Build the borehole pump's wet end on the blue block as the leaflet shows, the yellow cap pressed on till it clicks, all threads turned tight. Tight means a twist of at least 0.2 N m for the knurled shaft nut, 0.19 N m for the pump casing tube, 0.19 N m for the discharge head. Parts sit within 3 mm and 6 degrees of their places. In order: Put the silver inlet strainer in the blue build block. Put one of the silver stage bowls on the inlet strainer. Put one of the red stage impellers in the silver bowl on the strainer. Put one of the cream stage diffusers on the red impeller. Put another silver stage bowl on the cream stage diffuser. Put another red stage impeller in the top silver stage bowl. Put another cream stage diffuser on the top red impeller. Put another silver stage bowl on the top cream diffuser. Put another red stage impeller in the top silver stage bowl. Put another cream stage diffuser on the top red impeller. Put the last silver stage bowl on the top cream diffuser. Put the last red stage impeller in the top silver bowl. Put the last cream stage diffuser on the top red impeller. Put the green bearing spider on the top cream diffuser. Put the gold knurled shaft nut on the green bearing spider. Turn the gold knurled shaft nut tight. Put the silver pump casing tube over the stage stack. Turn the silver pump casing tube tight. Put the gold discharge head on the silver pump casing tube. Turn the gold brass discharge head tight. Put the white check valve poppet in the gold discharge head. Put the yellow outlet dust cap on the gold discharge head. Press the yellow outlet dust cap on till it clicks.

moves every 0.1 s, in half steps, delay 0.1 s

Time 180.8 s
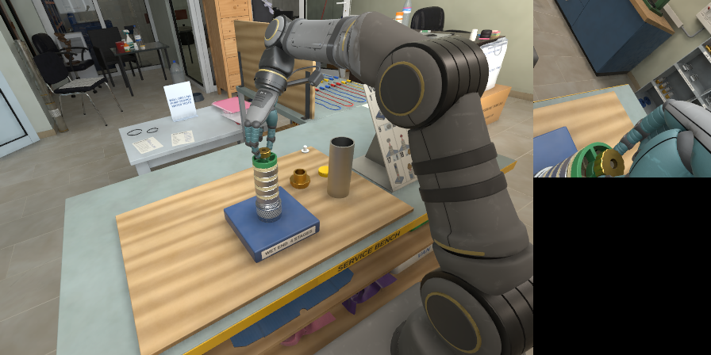C533 R494570376500600500436500423013t513520605i512557606m505536562e544527329

R502500502500610500500t502518495i503484494m500500497
R502498502500634500500t502519495i503483494
R502498502500644502500m500500497
R502498500500646502500m500500497
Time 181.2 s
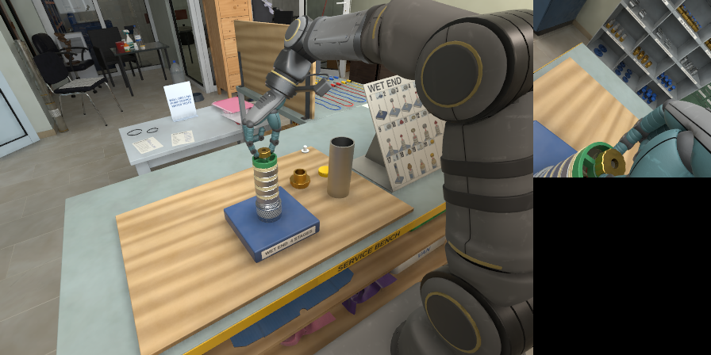C533 R494570376501600500404501472010t512523604i514555605m505536559e549521318

R502498500500648502500t504518495
R502498500502644500500i502483494m500500497
R502498500502640502500
R500498500502636502500
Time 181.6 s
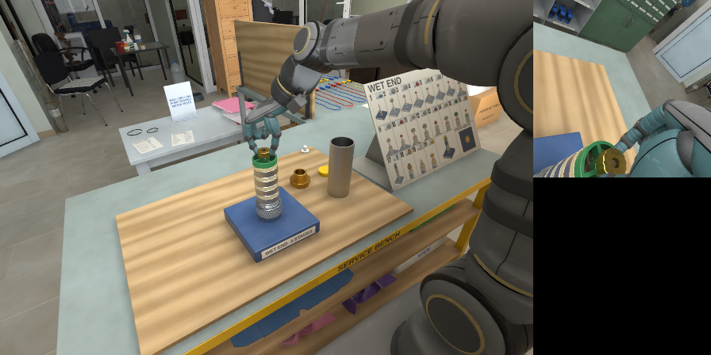C533 R494570376501600499414502550009t511524604i514556605m505536556e556517300

R500498500502634502500t505516495m500500498
R498500500502636500500
R498500502502642498500
R500498502504646498500
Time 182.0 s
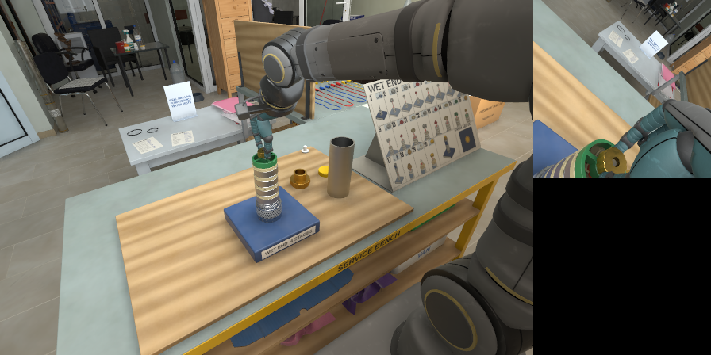C533 R494570376500600498471502596009t512525604i513557605m506536554e556517293

R500498504504650498500t504515495m500501499
R500496504504650498500
R500498504504652498500
R500498502504622498500e441540614
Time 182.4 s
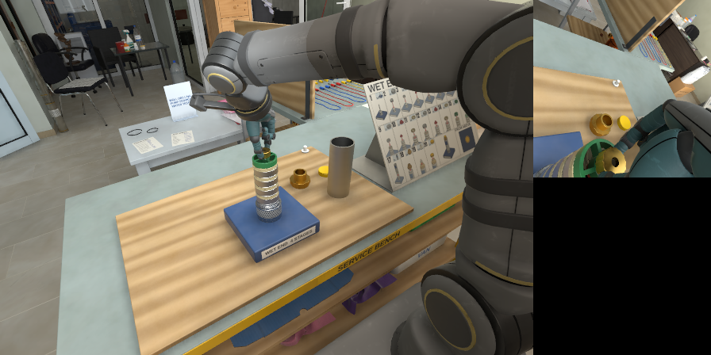C533 R494570376499600499550502587010t513524604i513556605m505537553e550518306

R500498502502578496500
hold
hold
hold
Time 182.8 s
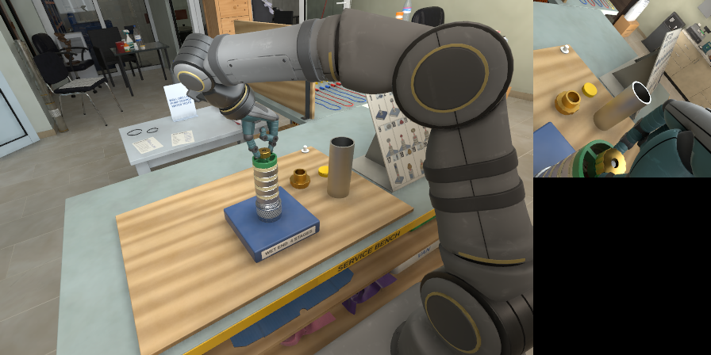C533 R494570376500600500582500557010t512524604i513556605m505537553e543523320

Rt505511497i501488497
Rt503506499i500493499
R502498502500496500500t501502500i500498500
R500498502500490500500t499500500i501500500
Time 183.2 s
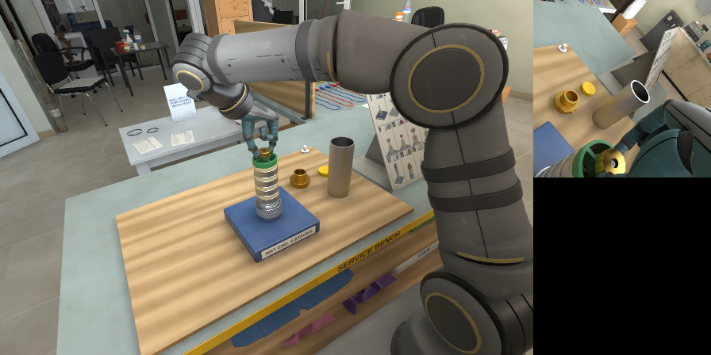C533 R494570376500600500582500557011t513523604i513556605m505537553e542523320

R500496500500476500500t499499500i501501500
R500496500500456500500t499499499i500502499
R502496500500422502500t499498499i500502499
R502498500500392500500t500495500i500504500m500500502
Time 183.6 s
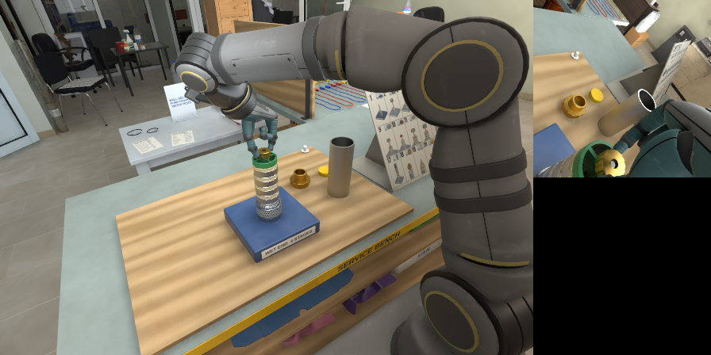C533 R494570376500600500572500569014t512521604i513559605m505537553e544522318

R502498500500372500500t500495500i500505500m500500505
R502500500500364500500i500503500
R502498502500360500500m500500505
R502496504502360502500m500500505
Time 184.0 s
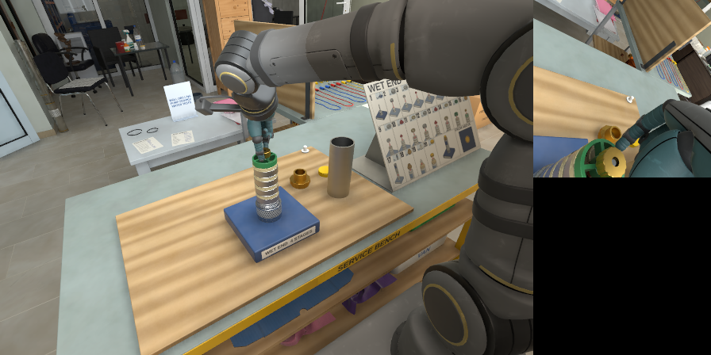C533 R494570375500600498512502599021t512516604i513563605m505537557e552517301

R502494506504362502500
R500494506504364504500
R500496506502362502500
R500498504502360502500
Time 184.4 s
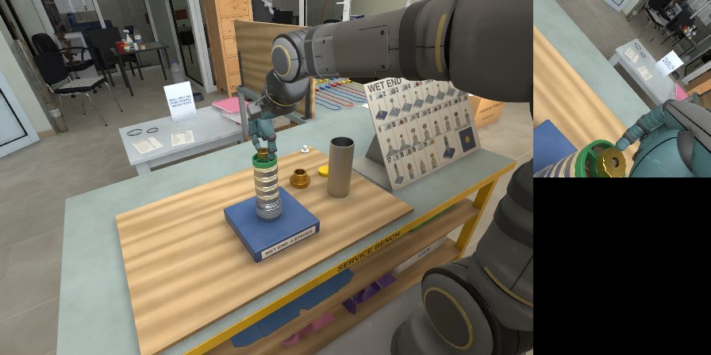C533 R494570375501600499440502580021t512516604i513563605m505537562e556517292

R498498504502358502500
R498498504500358504500
R498498502500356504500
R498500502500356504500
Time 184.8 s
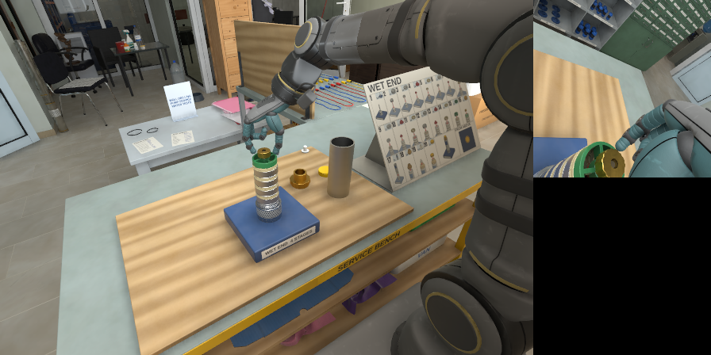C533 R494569376502600500401502515021t512516604i513563605m505537562e555517303

R500500502500358504500
R500500502498358502500
R502500502498358500500
R502500502498366500500
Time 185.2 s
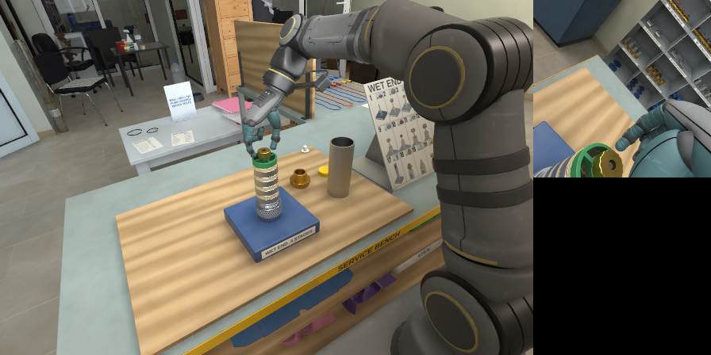C533 R494569376500600501420501440021t512516604i513563605m505537562e548522321

R502500500498404500500
R502500500498446500500
hold
hold
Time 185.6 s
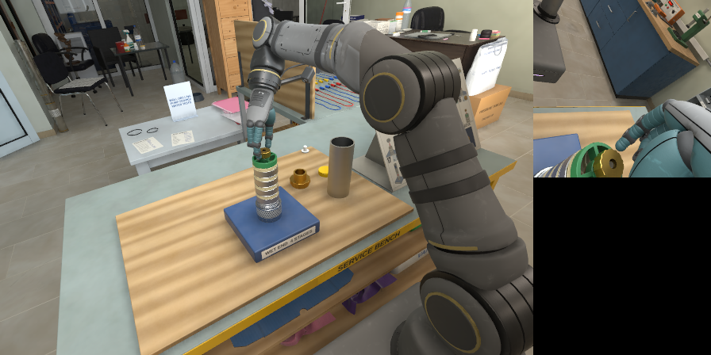C533 R494569376500600500460500408021t512516604i513563605m505537562e541531334

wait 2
R502500502500502500500t501504500i500496500
R502500502500504500500
R502502502500508500500
R500502500500512500500t500503500i499496500
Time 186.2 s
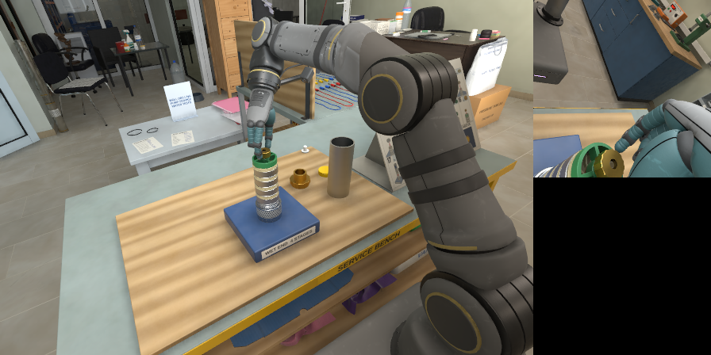C533 R494570376500600500461500408017t513518604i513560605m505537562e541532335

R500502500500524500500t500503500
R500500500502542500500i500496500
R502498500502576500500t500503500i500496500
R502498500502610500500
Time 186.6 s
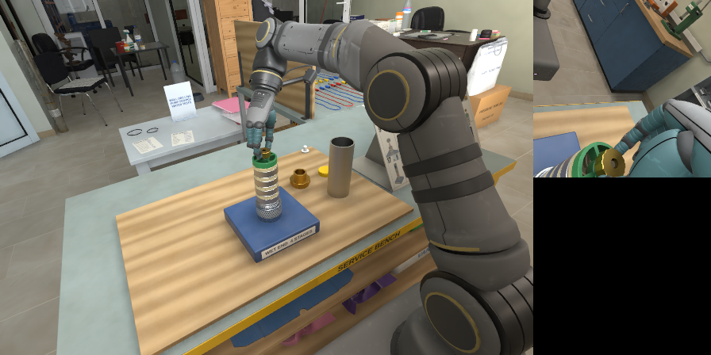C533 R494570376501600500450500413013t513521604i512557605m506537562e542530333

R502498500500634502500t501509498i501490497m500499499
R502500502500644502500t503516496i503484495m500500497
R502500502500648502500t503518495i503483494
R502500502500648502500t503519494i503482494m500500497
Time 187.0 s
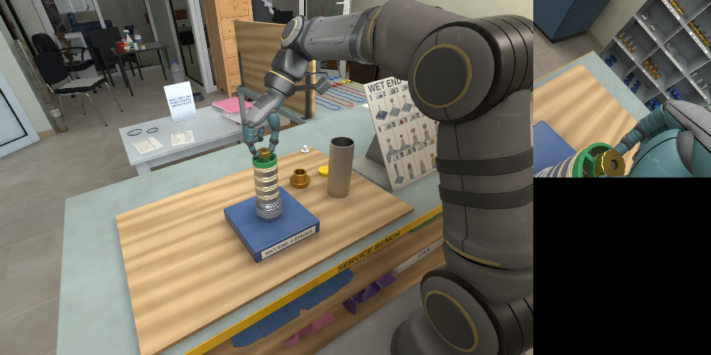C533 R494570376501600500408501462011t512522604i513555605m506537561e549521318

R502500500500648502500m500500497
R502498500500648500500
R502498500502644500500t503517495m500500497
R500498500502638500500
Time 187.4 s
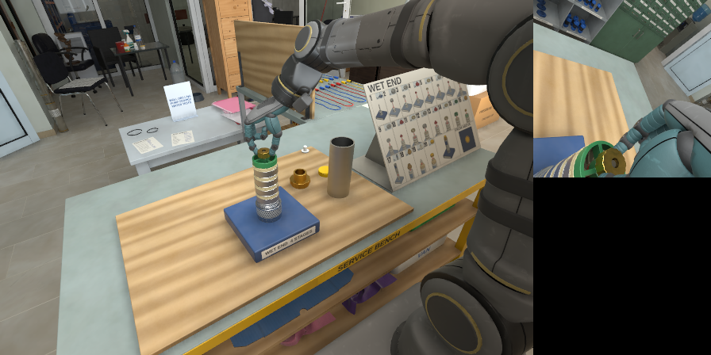C533 R494570376501600499409501542010t512524604i513556605m506537557e556517300

R500498500504636500500
R498500500502634500500m500500498
R500500500504638500500
R500500502504642500500
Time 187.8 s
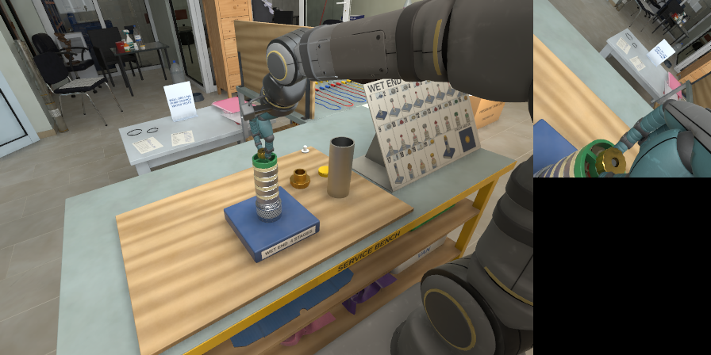C533 R494570376500600498464502593010t512524604i513557605m506537555e556517293

R500498502504646498500t503516495m500501499
R500498502504650498500
R500498502502650498500e438538647
R500498502502650498500
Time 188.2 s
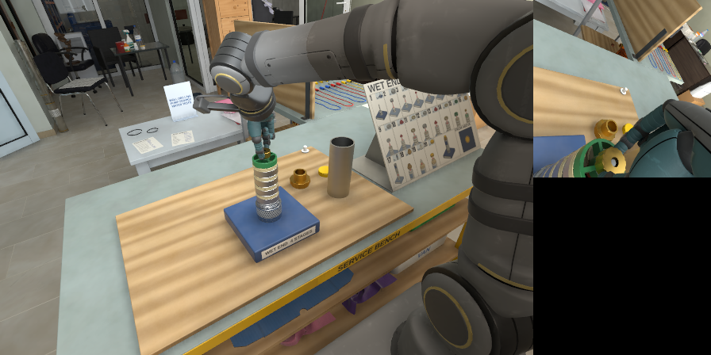C533 R494570376499600498541502591010t513524604i513556605m506538553e550518306

R500498502502622496500
R500500502502578496500
hold
hold
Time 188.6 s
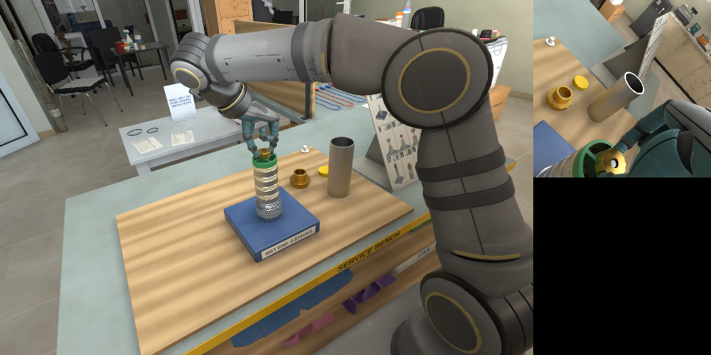C533 R494570376499600500590501544010t512524604i513556605m506538553e540525323

hold
hold
R502498502498496500500t503512497i501486496
R502498502498490500500t501503499i500496499
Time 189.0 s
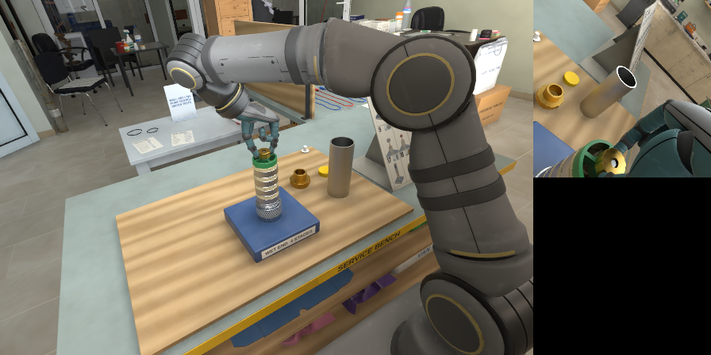C533 R494570376500600501592500539010t512524604i513556605m506538553e539526325

R502496502498476500500t500499500i500501500
R500496500500458500500i501502500
R500496500500424500500t500499500i501502500
R502496500500392500500t500498500i501502500
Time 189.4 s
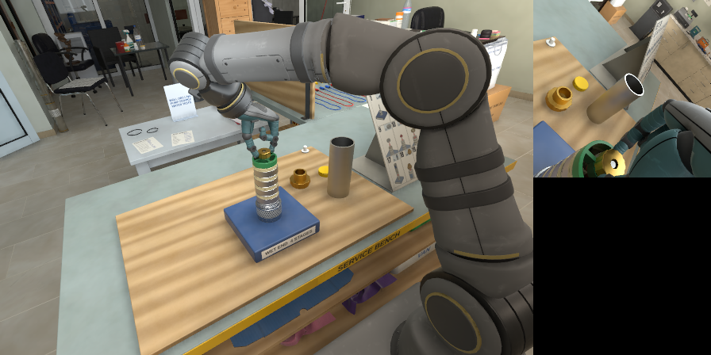C533 R494570376500600500585500552013t513522604i513558605m506538553e541525323

R502498500500368500500t500495500i500504500m500499502
R502498500500356500500t500495500m500499505
R502500500500352500500
R502500502500352500500m500500505
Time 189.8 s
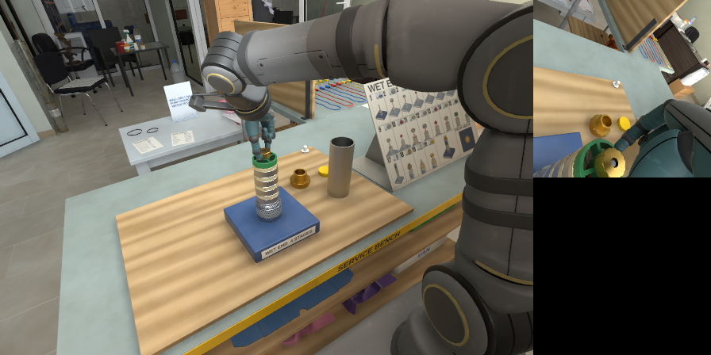C533 R494570375500600498530502595019t513517604i513562605m506537556e550518306

R502496504502356502500m500500505
R502494506504360504500
R500492506504362506500
R500494506502364504500
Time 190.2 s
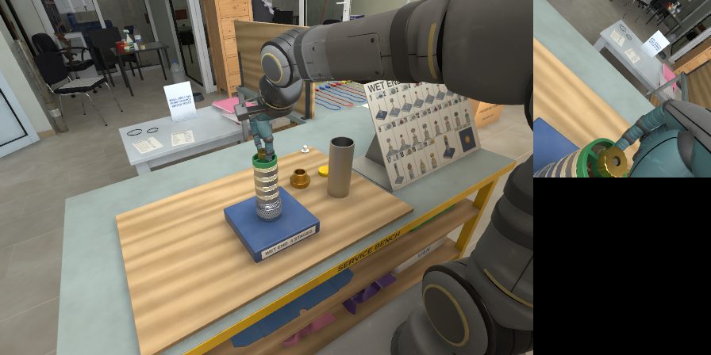C533 R494570375501600498453502588020t513516604i513562605m506537561e555517292

R500496506502360504500
R498498504502356502500
R498498504502352504500
R496498502500350504500
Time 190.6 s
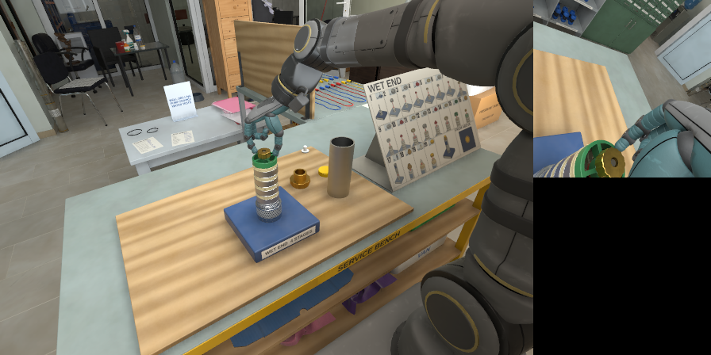C533 R494570376502600499405502530020t513516604i513562605m506537562e556517300

R498500502500348504500
R500500502500348502500
R500500502500350502500
R502500500498350500500
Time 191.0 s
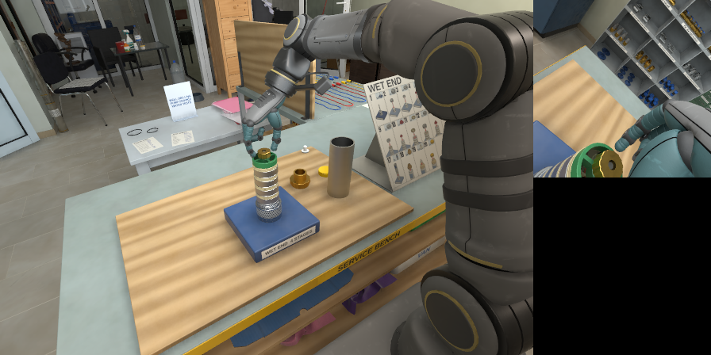C533 R494569376501600501414501449020t513516604i513562605m506537562e549521319

R502500500498380500500
R502500500498424500500
hold
R502500500
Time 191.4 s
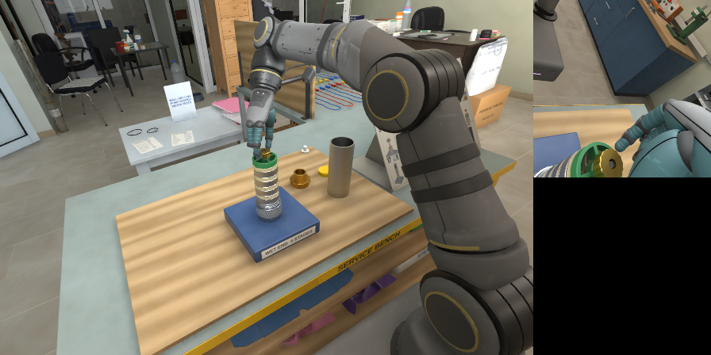C533 R494570376500600500459500409020t513516604i513562605m506537562e542531334

hold
hold
R502500502500502500500t500503500i499497500
R502500502500504500500t500504500i499495500
R502500502500508500500t500504500
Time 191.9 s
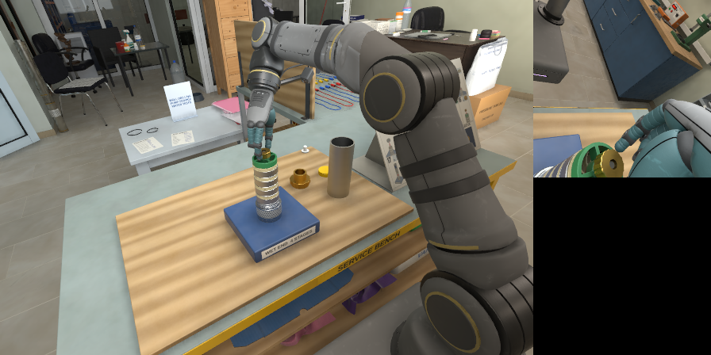C533 R494570376500600500461500408020t513517604i513562605m506537562e541531335

R500502500500512500500t500504500i500494500
R500502500500526500500t500503500i500494500
R500502500500542500500t500503501i500499500
R500500502500576500500t501503500i501495499
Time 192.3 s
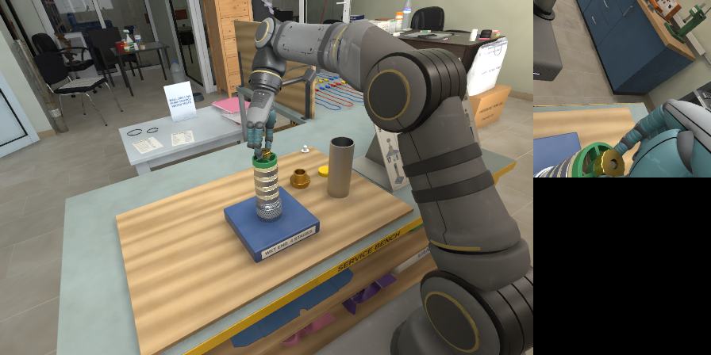C533 R494570376500600500453500412013t512521604i512557606m506537562e542530334

R502500502500610500500t501510497i502488496m500500498
R502500500500634500500t502516495i503482494m500500497
R502498500500644500500t503517494i503483494
R502498502500648502500t503518494i502483494m500500497
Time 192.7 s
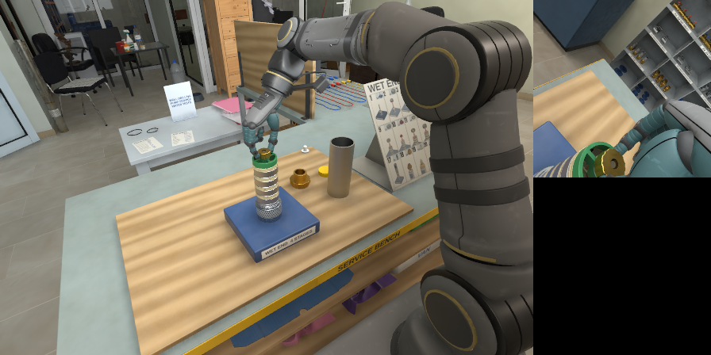C533 R494570376501600500412501452011t511522604i513555605m506537560e548523323

R502498500500648502500t504517495i502483494
R504498500502650502500m500500497
R502498500502648500500
R502498500502644502500
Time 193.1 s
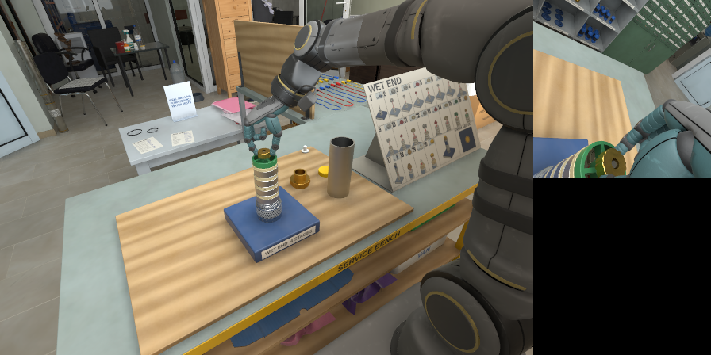C533 R494570376501600499405501532010t511523604i513555605m506537557e555517304

R502498500502640502500t504516495m500500498
R500498500502636502500
R500498500502636500500
R500498500502638498500m500501498
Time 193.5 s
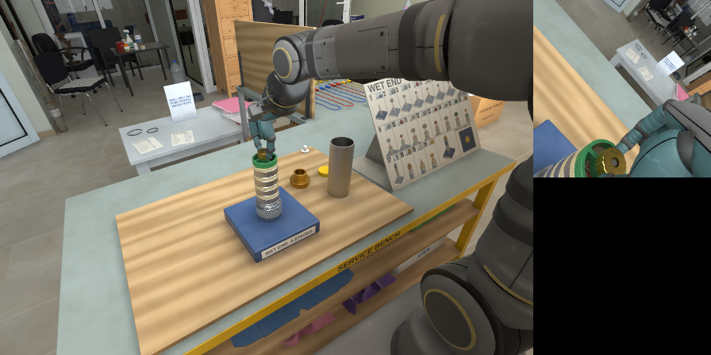C533 R494571376500600498455502589010t512523604i512556605m506537555e556517293

R500498500504642498500
R500496502504646498500
R500496502506650498500
R500496502504652498500e440538647
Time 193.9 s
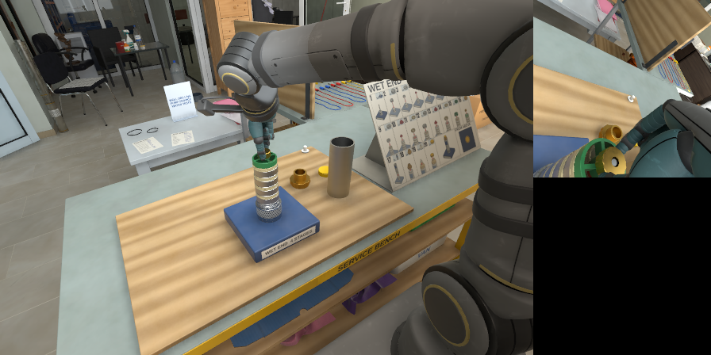C533 R494571376500600498531502595010t512523604i512556605m506538553e552517301

R500496502504652498500
R500498502502622498500
R500498500502576496500
R500498500500536496500
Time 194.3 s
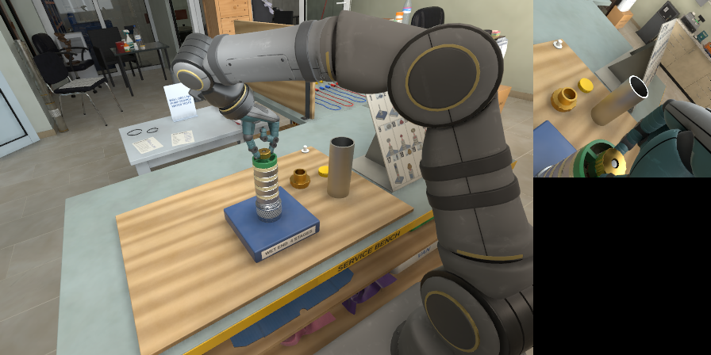C533 R494570376499600500588501547011t511523604i512555605m506538553e542524322

hold
hold
hold
R500496502500496500500t503511497i502487496
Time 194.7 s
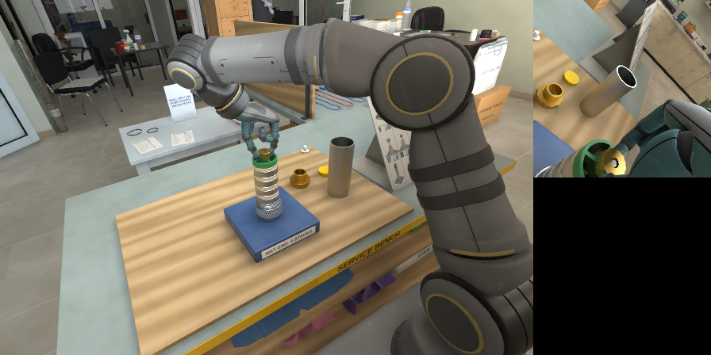C533 R494570376500600500592500539011t512523604i512555605m506538553e539526325

R500496502500490500500t501503499i501496499
R502496502500476502500t500499500i500501500
R500494500500458502500t500499500i500501500
R502494500500424500500t500498500i500501500
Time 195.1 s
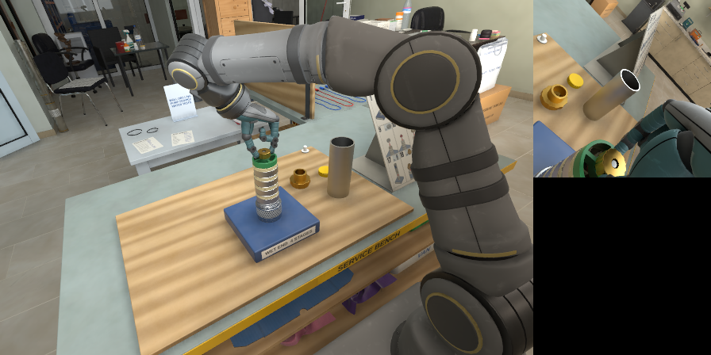C533 R494570376500600500589500545013t512521604i512557605m506538553e540525324

R502496500500390500500t500498500i500502500
R502498500500366500500t500495500i500504500m500499502
R502500500500356500500i500505500m500499505
R502502500500352500500i500503500
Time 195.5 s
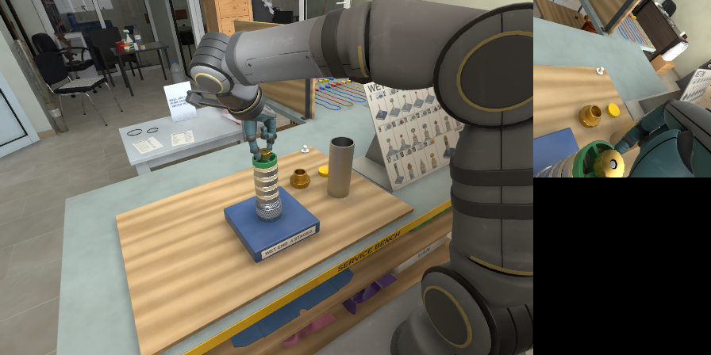C533 R494570376499600499549501587018t512518604i512561605m506537554e548519312

R502500502500352500500m499500505
R502496504502356502500m499500505
R502492506504360504500t501500501
R500492506504364504500
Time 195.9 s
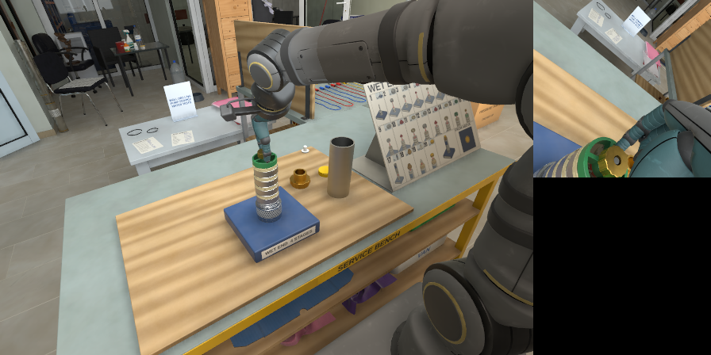C533 R494570375501600497470503595021t512516604i512563605m505537560e554517293

R500496506504364504500
R500498506502360502500m500500501
R498498504502356502500
R498498504500352504500
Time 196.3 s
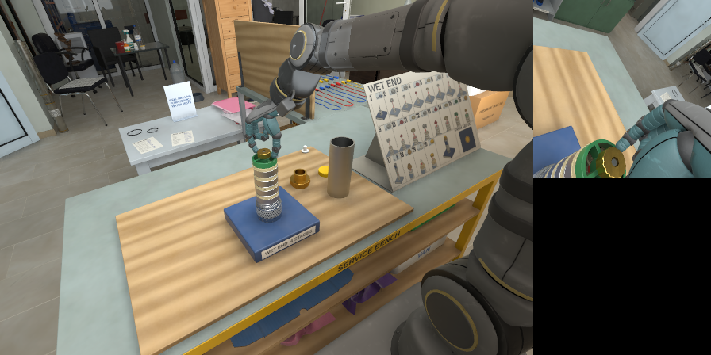C533 R494570376502600499413502549021t513516605i512563605m505536562e556517296

R498498502500350504500
R498500502500348504500
R500500502500348502500
R500500502498350502500
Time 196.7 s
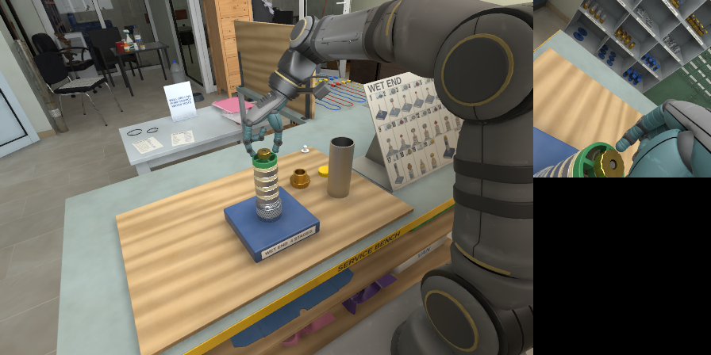C533 R494570376501600500405501469020t513516605i512563605m505536562e551519314

R502500502498352500500
R502500500498380500500
R502500500498424500500
hold
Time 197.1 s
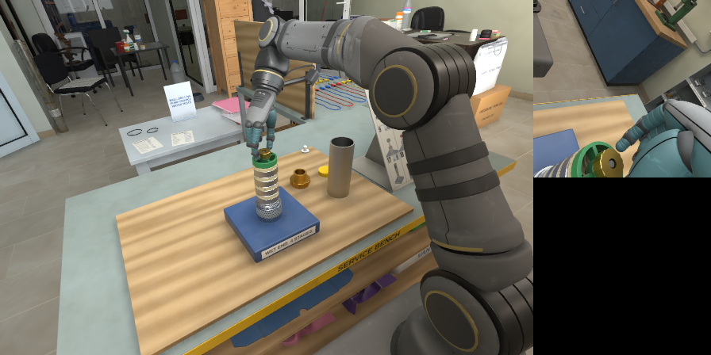C533 R494570376500600500453501412020t513516605i512563605m505536562e543529332

hold
hold
hold
R500500500500502500500t500505500i500496500
R500500500500504500500t500506500i500495500
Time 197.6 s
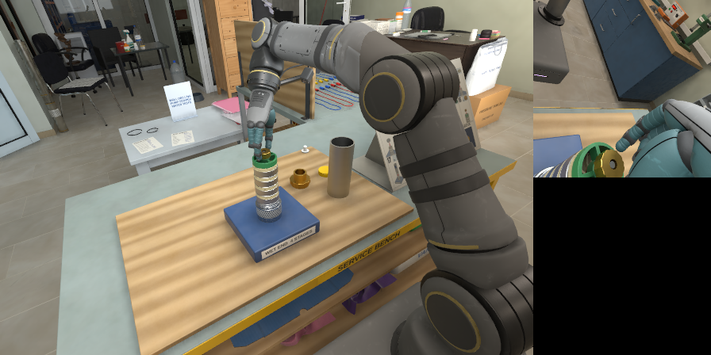C533 R494570376500600500462500408020t513516605i512563605m505536562e541531335

R502502502500508500500t500506500i500495500
R502502502500512500500t500506500i500495500
R502502502500524500500t500501500i500495500
R500500500500542500500i500494500
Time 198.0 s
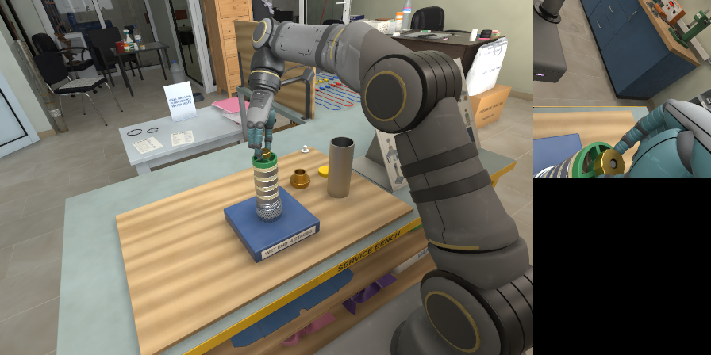C533 R494570376500600500458500409012t513522605i513558605m505536562e541531334

R500500500500576500500t501506498i501496499
R502500500500610500500t501514496i501490497m500500498
R502498500500634502500t502521493i503484494m500500497
R502498500502644502500t503521493i503482494
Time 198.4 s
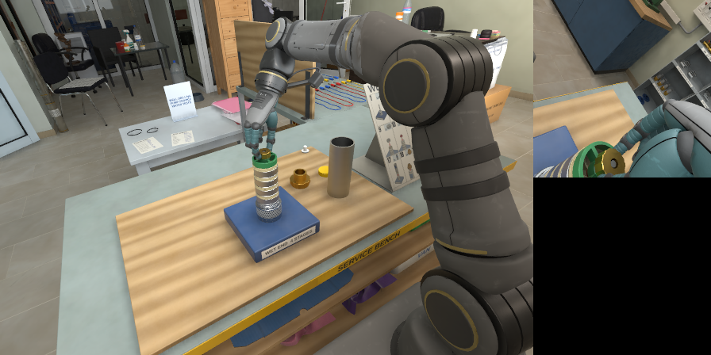C533 R494570376501600500430501429011t512523605i513556605m505537562e546526328

R502498500502648502500m500500497
R502498500500648500500m500500497
R502498500500648500500
R500498500500648500500m500500497
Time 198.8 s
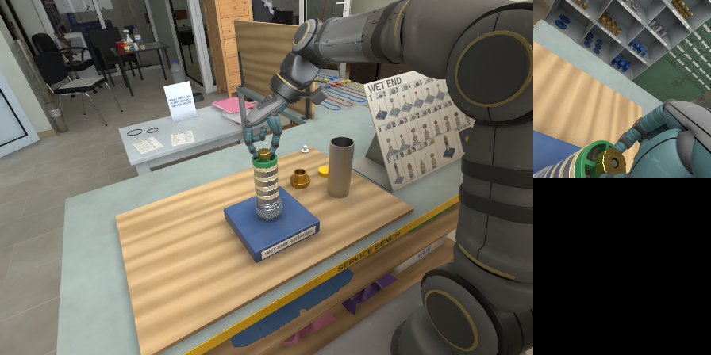C533 R494571376501600500400501502009t511524604i514556605m505537558e553518308

R500498500502644502500
R500498500504640502500
R500498500504636500500t505519494i501481493m500500498
R498498500502634500500
